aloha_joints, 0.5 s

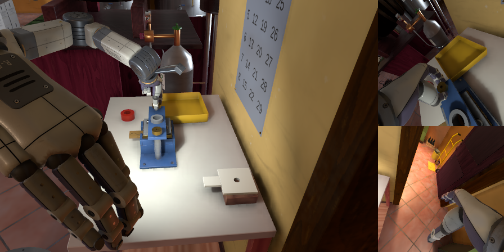R joints 97 13 -57 79 55 -106 52, 624 -36 398, 0 0 -100, 100 0 0, 96, tips 15 -12 123, 21 106 124, 4 106 125, -13 107 122, -28 104 102. L joints 108 90 -115 110 60 -108 131, 371 576 124, 2 0 -100, 40 -92 1, 22, tips 14 -28 124, 24 -65 125, 6 -66 125, -10 -43 56, -22 -42 50. Torso joints 638. Base. Camera 785 -161 598, -30 77 -56, 92 38 3
[1.887, 1.572, -2.006, 1.919, 1.047, -1.885, 2.282, 0.23, 0.014, -0.028, 0.124, 0.024, -0.065, 0.125, 0.006, -0.066, 0.125, -0.010, -0.043, 0.056, -0.022, -0.042, 0.050, 1.689, 0.223, -0.990, 1.370, 0.952, -1.850, 0.902, 1.00, 0.015, -0.012, 0.123, 0.021, 0.106, 0.124, 0.004, 0.106, 0.125, -0.013, 0.107, 0.122, -0.028, 0.104, 0.102, 0.638, 0.000, 0.000, 0.000]

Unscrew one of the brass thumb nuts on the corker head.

[1.906, 1.431, -2.068, 1.682, 1.351, -2.000, 2.731, 0.26, 0.014, -0.026, 0.124, 0.024, -0.067, 0.125, 0.006, -0.068, 0.125, -0.010, -0.044, 0.055, -0.022, -0.042, 0.050, 1.682, 0.227, -0.990, 1.381, 0.951, -1.849, 0.907, 1.00, 0.015, -0.012, 0.123, 0.021, 0.106, 0.124, 0.004, 0.106, 0.125, -0.013, 0.107, 0.122, -0.028, 0.104, 0.102, 0.641, 0.000, 0.000, 0.000]
